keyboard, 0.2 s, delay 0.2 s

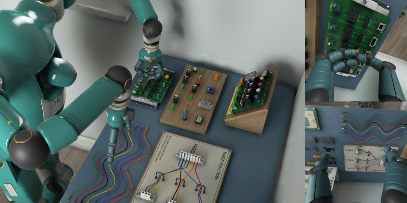R -48 1097 1016, 0 100 0, 24 0 97, 126, tips 0 -75 146, 12 74 147, -12 74 147. L 48 1309 1561, -1 100 -1, -100 -1 4, 0, tips 0 8 129, 12 -8 131, -12 -3 128. Base. Camera 1357, 3 68 73, 100 -5 0

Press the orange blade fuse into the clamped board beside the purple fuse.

L> f2
